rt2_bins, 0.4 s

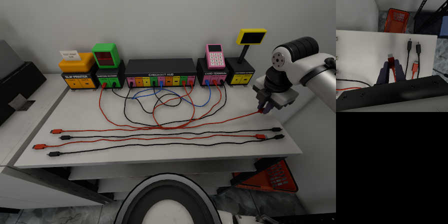R 578 -365 75, 10 -28 -96, -94 -33 0, 16. Base. Head 0 49. Camera 248 0 429, 66 0 -75, 0 -100 0

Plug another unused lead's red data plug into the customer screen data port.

0 151 119 135 127 128 183 255 128 128 128 128 128
